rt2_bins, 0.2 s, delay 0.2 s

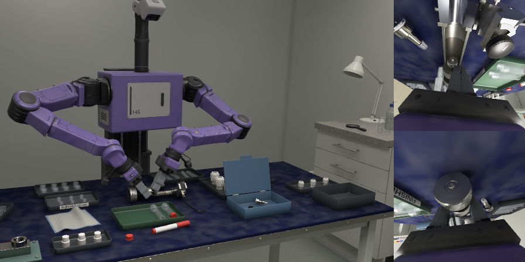R 334 -116 31, 9 60 -80, -99 14 0, 46. L 357 -81 54, -5 -50 -87, 99 -15 2, 5. Base. Camera 1720 -790 581, -82 53 -20, 54 84 4

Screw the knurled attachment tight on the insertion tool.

0 128 128 128 128 128 128 157 128 134 149 129 128 126 233 128 128 128
